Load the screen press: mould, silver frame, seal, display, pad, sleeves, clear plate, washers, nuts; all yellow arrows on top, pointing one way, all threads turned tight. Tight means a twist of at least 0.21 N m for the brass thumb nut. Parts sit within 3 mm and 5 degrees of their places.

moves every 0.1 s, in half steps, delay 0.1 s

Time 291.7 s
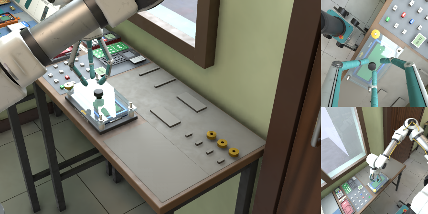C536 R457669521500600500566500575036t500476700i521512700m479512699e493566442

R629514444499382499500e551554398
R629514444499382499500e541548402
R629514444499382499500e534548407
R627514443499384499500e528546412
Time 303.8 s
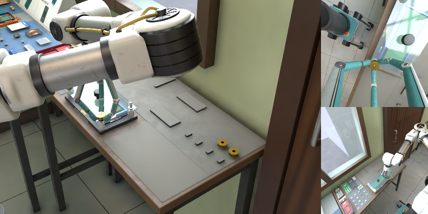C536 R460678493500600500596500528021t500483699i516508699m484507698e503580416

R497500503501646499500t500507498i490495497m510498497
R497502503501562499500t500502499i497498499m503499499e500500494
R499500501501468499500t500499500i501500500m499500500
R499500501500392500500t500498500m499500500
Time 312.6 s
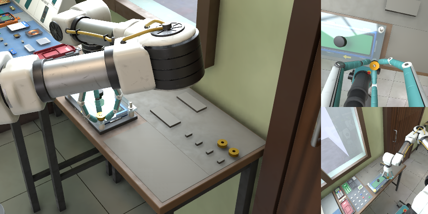C536 R460678493500600500545500410025t500482700i516510700m483509700e505587415

Rt500503499i498498499m503499499
Rt500507497i494494497m508496497
Rt500512496i489491495m512493495
hold
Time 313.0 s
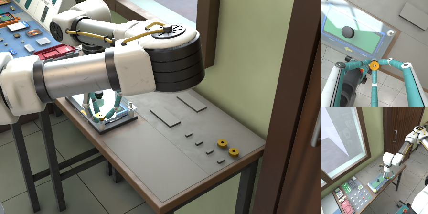C536 R460678493500600500555500417022t500483699i515510699m485509699e505587415

R497498500500508500500
R497498500500550500500e499494496
R499498501500598500500
R499498501500636500500
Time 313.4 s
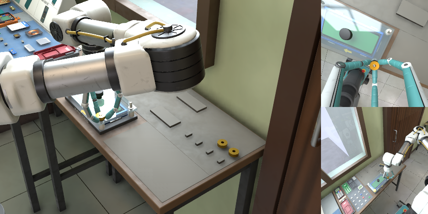C536 R460678493500600500536500407022t500483699i515509699m486510699e505587415

R499498501500652500500m509492497e500496494
R499498501500660500500
R499498501500662500500e499492496
R499498501500662500500m509491496
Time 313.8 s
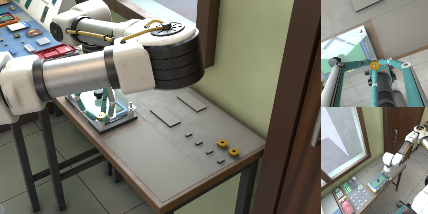C536 R460678493500600500453500412022t500483699i515509699m485510699e505586415

R499498501500662500500
R499498501501662499500e497494500
R499498501500664500500
R499498501500664500500
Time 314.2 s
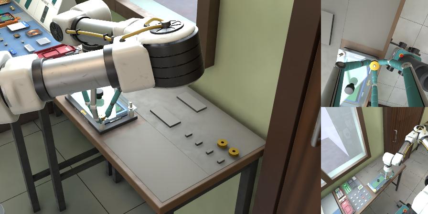C536 R460678493500600500402500481022t500483699i515509699m485509699e504585415

R499498501500664500500e499490496
R499498501500662500500
R499498501500662500500
R499498501500662500500m508490496e500496494
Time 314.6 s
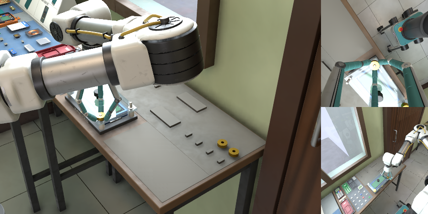C536 R460678493500600500424500565022t500483699i515509699m486509699e504584416

R499498501500662500500
R497498500500664500500e497488497
R497498500500664500500
R497498500500662500500
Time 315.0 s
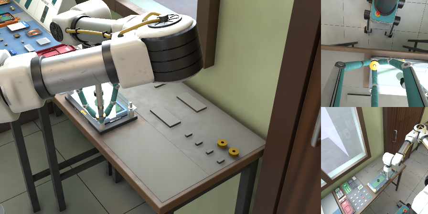C536 R460678493500600500504500600022t500483699i515509699m485509699e504582416

R497498500500662500500
R497498500500662500500e499492496
R497498500500664500500
R497498500500664500500
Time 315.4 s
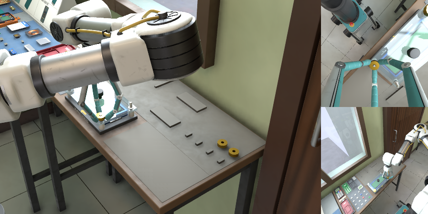C536 R460678493500600500580500560022t500483699i515509699m485509699e504581416

R497498500501662499500
R497498500501662499500e499494496
R497498500500646500500t500508498i491494497m505492498
R497498500500564500500t500503499i497498499m502498499
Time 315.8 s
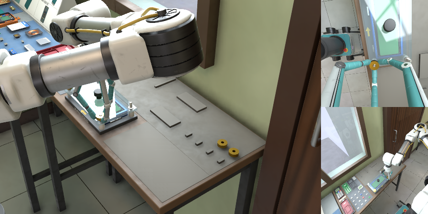C536 R460678493500600500597500476022t500483699i515509699m485509699e503580416

R497498500500468500500t500499500i501500500m500501500e500500494
R497498500500392500500t500499500i501501500m499501500
R497498500500356500500t500498500i502500500m499501500
R497498500499344499500t500498500i502500500m498501500e503508494
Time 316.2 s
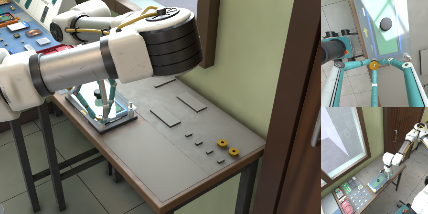C536 R460678493500600500600500510026t500480700i517510700m484510699e503581416

R499498501499340499500t500496500i504502500m496502500
R497498503499338499500
R496498501500338500500e503508492
R497498500500338500500
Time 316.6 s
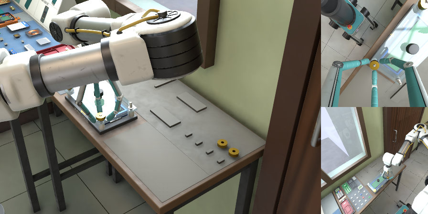C536 R460678493500600500555500583034t500476700i520512700m480512699e504582416

R497498500500338500500
R497498500499336499500e503508494
R497498500499336499500
R499498501499336499500e501504496
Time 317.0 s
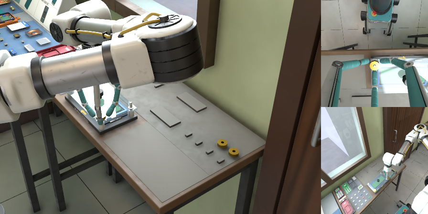C536 R460678493500600500469500595034t500476700i521512700m480512699e504583416

R499498501499338499500
R499498501500338500500
R496498501500338500500e503508492
R497498500500338500500
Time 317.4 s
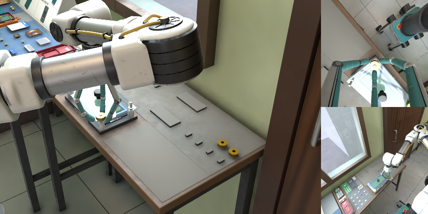C536 R460678493500600500407500536034t500476700i521512700m480512699e504584415

R497498500499338499500
R497498500499338499500e501504496
R497498500499338499500
R499498501500336500500
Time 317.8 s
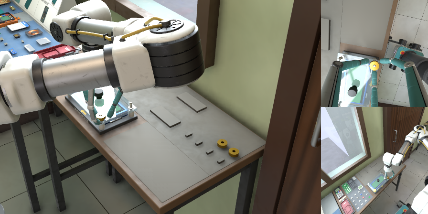C536 R460678493500600500414500449034t500476700i521512700m480512699e504585415

R497498500500336500500e501508493
R499498501500338500500
R496498501500338500500t500503500i497498500m502499500
R496498501500338500500t500506500i495497500m504498500e500504497
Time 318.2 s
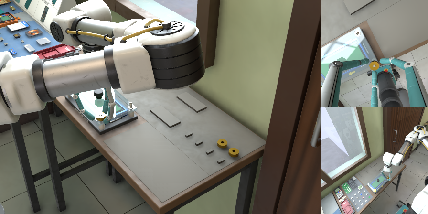C536 R460678493500600500486500401034t500477700i520512700m480512699e505586415

R497498500500346500500
R499498501500386500500t500506500i495497500m504498500
Rt500500499i495497500m504497500
Ri500499500m504497500
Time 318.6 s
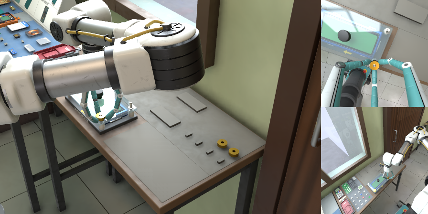C536 R460678493500600500552500414024t500482700i515510700m484509700e505587415

Rt500505498i496496498m504498498
Rt500511497i492493496m509496496
Rt500510498m508497497
R497498500501508499500t500508498m508496497
R497498500501548499500i493492497
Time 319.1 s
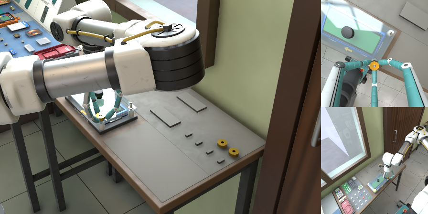C536 R460678493500600500555500416022t500483699i514510699m484509699e505587415

R497498500500598500500e500498494
R497498500500634500500
R499498501500652500500
R499498501500660500500i491494496m507494497e499492496
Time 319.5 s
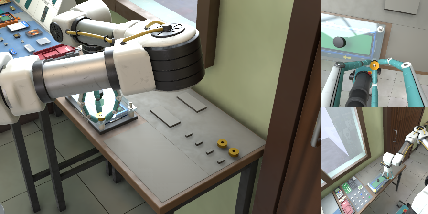C536 R460678493500600500507500400022t500483699i515509700m485510699e505586415

R497498500500662500500
R497498500500664500500t500508498i490493496m507493497
R497498500500662500500e499492496
R497498500500662500500
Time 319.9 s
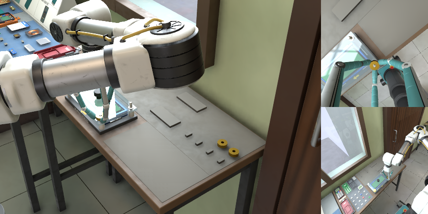C536 R460678493500600500427500432022t500483699i515509699m485510699e505585415

R497498500500662500500i490493497
R497498500500664500500
R497498500500664500500e500494494
R497498500500664500500
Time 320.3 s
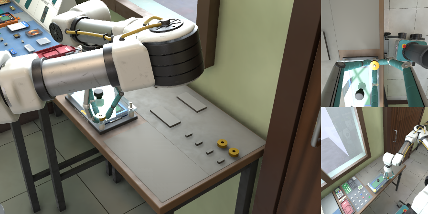C536 R460678493500600500401500515022t500483699i515509699m485509699e504585415

R497498500500662500500
R497500500500662500500e499494499
R497498500500662500500
R497498500500664500500
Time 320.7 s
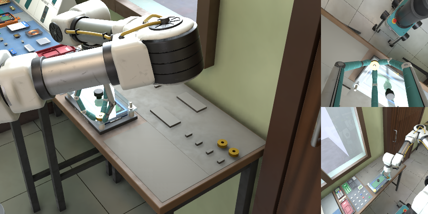C536 R460678493501600500450500586022t500483699i515509700m485510699e504583416

R497498500501664501500t500509498i489492496m508491497e499496493
R497498500501662501500
R497498500501662499500e499492496
R497500500500662500500
